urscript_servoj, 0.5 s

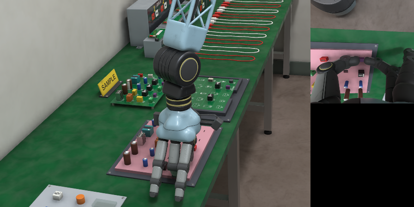R joints -29 40 20 119 -28 24 -31, 450 414 4, -1 4 -100, -19 98 4, 10, tips 0 -19 157, 30 117 163, 0 14 160, -30 119 162. Torso joints 474. Camera -110 1329 736, 50 -74 -45, -85 -52 -9
servoj([-0.5076, 0.6978, 0.3526, 2.0760, -0.4873, 0.4166, -0.5333])
rq_move(239)
set_thumb([0.000, -0.019, 0.157])
set_index([0.030, 0.117, 0.163])
set_middle([0.000, 0.014, 0.160])
set_ring([-0.030, 0.119, 0.162])
set_torso([0.474])

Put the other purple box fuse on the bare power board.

servoj([-0.4754, 0.6561, 0.3870, 2.0817, -0.4649, 0.4571, -0.5566])
rq_move(245)
set_thumb([0.000, -0.017, 0.157])
set_index([0.030, 0.113, 0.166])
set_middle([0.000, 0.013, 0.159])
set_ring([-0.030, 0.116, 0.164])
